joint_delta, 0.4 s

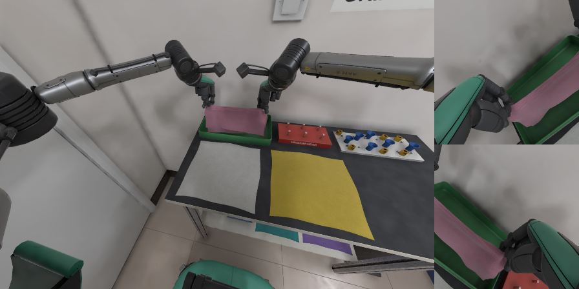R joints 112 22 -101 80 -110 62 -122, 651 -16 136, -1 -1 -100, 99 14 -1, 0, tips 16 60 115, 25 50 125, 4 30 115, -10 43 56, -22 42 51. L joints 106 48 -92 91 69 -62 42, 646 190 137, 0 0 -100, -99 12 0, 0, tips 16 -51 118, 25 -55 126, 4 -30 114, -10 -43 56, -22 -42 51. Torso joints 181. Base. Head 14 35. Camera 173 22 444, 65 20 -73, 24 -97 -5

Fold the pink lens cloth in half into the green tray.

R505504503509502506502500t505517487i493479489m499498498r500500500l501499501 L505503504508502492501500t505476484i493526487m500501499r499501500l501500501 B500500500
